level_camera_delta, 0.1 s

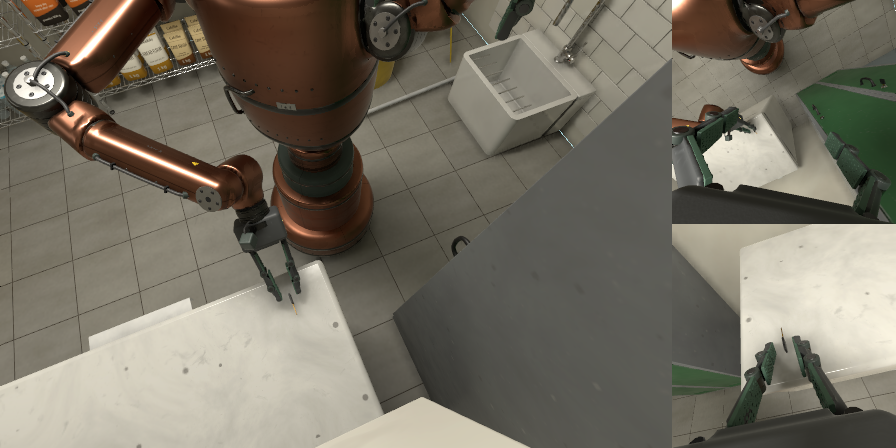R -127 733 149, 27 71 -65, -93 0 -38, 32. L 109 258 362, 0 100 0, 92 0 -39, 138. Camera 777, -2 92 38, 100 2 0

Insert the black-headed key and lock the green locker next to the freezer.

R505514490500500500488
